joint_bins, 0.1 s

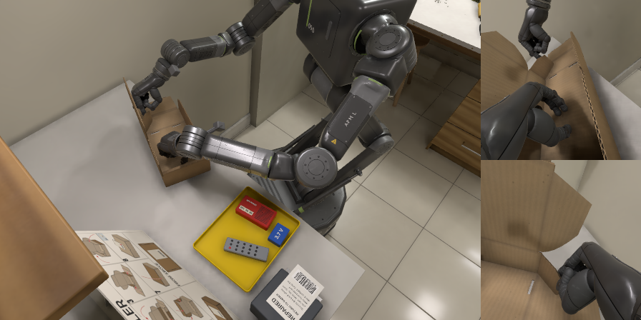R joints 35 16 -28 86 21 -58 39, 609 -98 877, 19 36 -91, 98 -7 18, 0, tips 21 44 80, 17 50 125, 6 44 75, -10 40 66, -22 39 60. L joints 56 30 -60 76 80 -56 -38, 545 88 849, 6 -5 -100, -36 93 -7, 23, tips 15 -28 124, 24 -66 126, 6 -65 125, -10 -40 66, -21 -39 59. Torso joints 321. Base. Camera 572 712 1664, -20 -55 -81, -94 33 1

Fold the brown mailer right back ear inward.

120 123 125 136 107 130 140 0 128 128 128 128 128 128 128 128 128 128 128 128 128 128 128 128 128 128 128 128 128 128 60 128 128 128 128 128 128 128 128 128 128 128 128 128 128 128 128 128 128 128
